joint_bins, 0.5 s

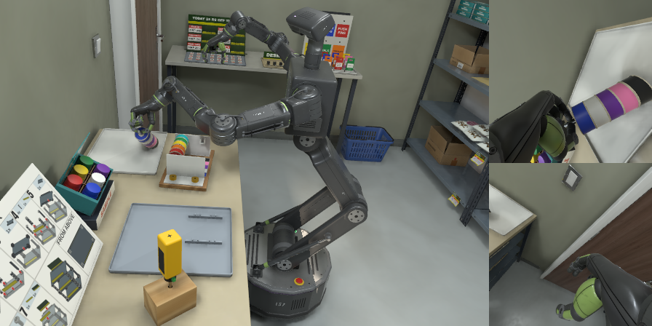R joints 109 73 -79 114 84 -87 41, 448 -329 1123, -1 1 -100, 100 0 -1, 64, tips 15 7 125, 23 86 126, 7 86 125, -10 41 65, -22 39 59. L joints 75 27 -66 78 28 -87 26, 653 227 969, 6 49 -87, -99 10 -1, 0, tips 18 -36 106, 19 -56 109, 6 -45 63, -10 -44 56, -21 -40 52. Torso joints 395. Base. Camera 225 1537 1652, 1 -87 -50, -99 -7 9

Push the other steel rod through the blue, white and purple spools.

128 128 128 128 128 128 128 171 128 128 128 128 128 128 128 128 128 128 128 128 128 128 128 102 153 159 116 169 175 116 0 128 128 128 128 128 128 128 128 128 128 128 128 128 128 128 128 128 128 128
